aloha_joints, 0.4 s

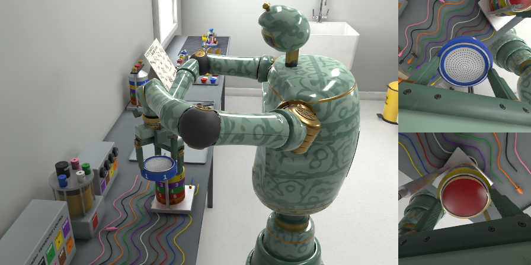R joints 100 12 -110 91 118 -82 46, 453 -18 160, 1 1 -100, 83 -56 0, 97. L joints 119 42 -107 108 138 -103 40, 442 195 306, -2 2 -100, -81 -59 0, 97. Torso joints 369. Base. Camera 199 1210 920, 10 -89 -45, -99 -11 -1
[2.068, 0.741, -1.874, 1.890, 2.407, -1.792, 0.703, 0.88, 1.744, 0.213, -1.928, 1.596, 2.052, -1.439, 0.800, 0.89, 0.369, 0.000, 0.000, 0.000]

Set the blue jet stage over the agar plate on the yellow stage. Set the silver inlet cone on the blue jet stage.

[2.070, 0.741, -1.874, 1.890, 2.409, -1.793, 0.704, 0.80, 1.824, 0.224, -1.899, 1.625, 2.145, -1.495, 0.818, 0.89, 0.370, 0.000, 0.000, 0.000]
